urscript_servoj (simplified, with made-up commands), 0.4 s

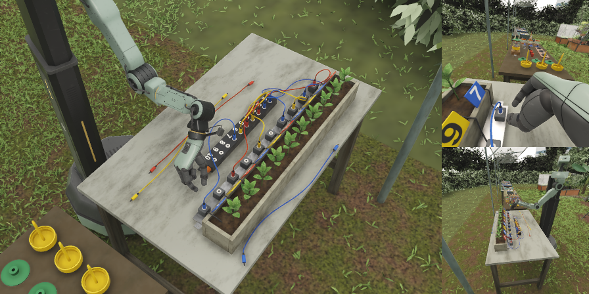R joints 79 34 73 -40 -84 101, 86 -725 916, 5 -48 -87, -100 -10 0, 7, tips 19 37 148, 21 75 150, 8 52 90, -13 49 79. Torso joints 642. Base. Camera -380 -1541 2270, 36 52 -77, 83 -56 0
servoj([1.3747, 0.5990, 1.2737, -0.6967, -1.4683, 1.7689])
rq_move(239)
set_thumb([0.019, 0.037, 0.148])
set_index([0.021, 0.075, 0.150])
set_middle([0.008, 0.052, 0.090])
set_ring([-0.013, 0.049, 0.079])
set_torso([0.642])
set_base([0.000, 0.000, 0.0000])

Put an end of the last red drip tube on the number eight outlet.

servoj([1.3355, 0.5660, 1.4925, -0.5803, -1.6449, 1.2467])
rq_move(238)
set_thumb([0.020, 0.037, 0.148])
set_middle([0.008, 0.052, 0.089])
set_ring([-0.013, 0.049, 0.080])
